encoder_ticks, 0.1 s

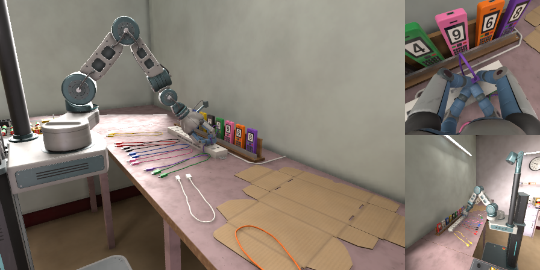R joints -61 76 34 123 9 -17 146, 603 -27 46, 60 -30 -74, -79 -40 -47, 0, tips 0 -10 149, 24 0 158, 0 4 149, -10 0 152. Torso joints 577. Base. Camera -41 -921 416, 54 79 -30, 83 -56 1
1352,2913,2432,3443,2146,1851,3713,0,0,-10,149,24,0,158,0,4,149,-10,0,152,577,0,0,2048

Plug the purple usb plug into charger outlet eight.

1358,2901,2455,3428,2147,1859,3717,0,0,11,135,-28,0,113,0,-28,117,28,0,116,576,0,0,2048
